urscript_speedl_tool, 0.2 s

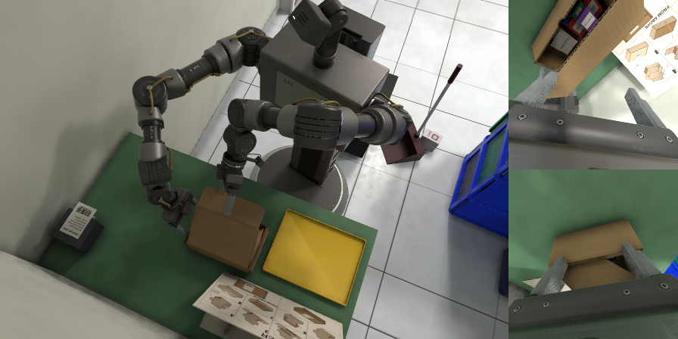R -223 1221 408, 35 93 -15, 39 0 92, 90. L -97 1065 420, -24 80 -55, 19 -51 -84, 110. Base. Camera 1310, -1 90 44, 100 1 0

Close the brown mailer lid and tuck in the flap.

speedl(in_tool([0.000, 0.000, 0.000, 0.00, 0.00, 0.00]), a=5) # right
rq_move(46) # right
speedl(in_tool([0.033, -0.057, 0.046, -0.37, -0.21, 0.01]), a=5) # left
rq_move(0) # left
set_base([0.000, 0.000, 0.00])
